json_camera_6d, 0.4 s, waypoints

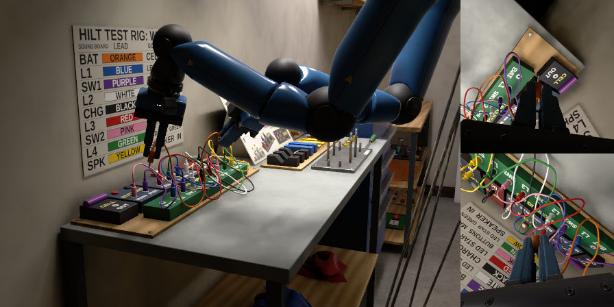R -12 -36 1169, -55 57 61, 10 77 -63, 11. L -160 -7 1018, -23 89 38, -97 -19 -13, 11. Base. Camera 1236, -1 -98 -22
{"right": {"position": [-0.012, -0.036, 1.169], "rotation": [0.831, 0.287, 0.477, 0.098, 0.768, -0.633], "gripper": 0.011}, "left": {"position": [-0.160, -0.007, 1.018], "rotation": [0.045, 0.405, -0.913, -0.972, -0.194, -0.134], "gripper": 0.011}, "base": [0.000, 0.000, 0.000]}

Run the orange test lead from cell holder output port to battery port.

{"right": {"position": [-0.109, 0.014, 1.107], "rotation": [0.724, 0.650, 0.230, -0.121, 0.448, -0.886], "gripper": 0.000}, "left": {"position": [-0.234, 0.030, 1.063], "rotation": [0.180, 0.697, -0.694, -0.958, -0.035, -0.284], "gripper": 0.000}, "base": [0.000, 0.000, 0.000]}
